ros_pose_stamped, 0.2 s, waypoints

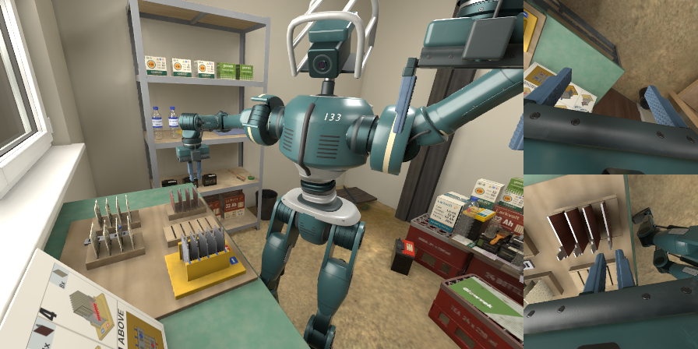R 229 -400 1007, -2 2 -100, -92 38 3, 15. L 371 309 1307, 0 0 -100, 0 100 0, 110. Base. Camera 755 288 1350, -76 -54 -36, -59 80 5
right_pose: {position: {x: 0.2289, y: -0.3998, z: 1.0071}, orientation: {x: 0.555, y: -0.831, z: -0.015, w: 0.003}}
right_gripper: {position: 0.0155}
left_pose: {position: {x: 0.3715, y: 0.3088, z: 1.3067}, orientation: {x: -0.001, y: 1.000, z: 0.000, w: 0.000}}
left_gripper: {position: 0.1100}
base: {forward: 0.0000, left: 0.0000, turn_left: 0.000}

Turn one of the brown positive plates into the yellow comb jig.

right_pose: {position: {x: 0.2267, y: -0.4032, z: 0.9941}, orientation: {x: 0.552, y: -0.834, z: -0.012, w: 0.008}}
left_pose: {position: {x: 0.3720, y: 0.3090, z: 1.3062}, orientation: {x: -0.001, y: 1.000, z: 0.000, w: 0.000}}
base: {forward: -0.0002, left: -0.0001, turn_left: 0.000}
